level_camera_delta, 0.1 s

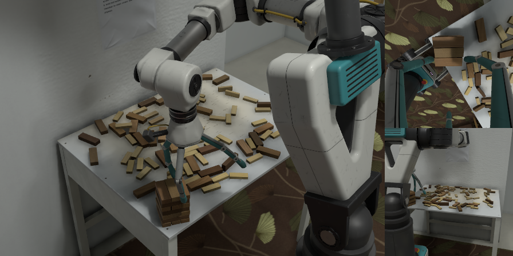R -1 786 856, 7 100 2, 25 -4 97, 145, tips 0 -49 200, 43 25 199, -119 69 177. Base. Camera 881, 1 59 81, 100 -1 0

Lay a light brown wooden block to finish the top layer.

R499489500500500500484t500479500i517511500m554468523 B500500500
